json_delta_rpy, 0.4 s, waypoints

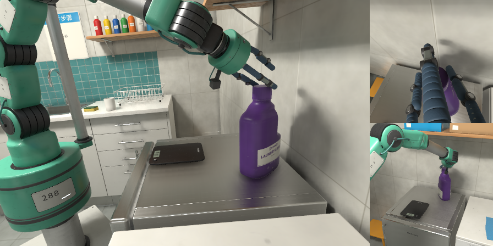R 802 523 307, 26 82 -51, 90 -2 43, 64. Camera 1061 -97 381, -68 67 -30, 72 69 -9

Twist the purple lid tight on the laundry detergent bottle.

{"arm": {"position": {"x": 5.0, "y": -0.8, "z": -13.9}, "rotation": {"roll": -0.4, "pitch": 0.1, "yaw": -18.8}, "grip": 0.42}}
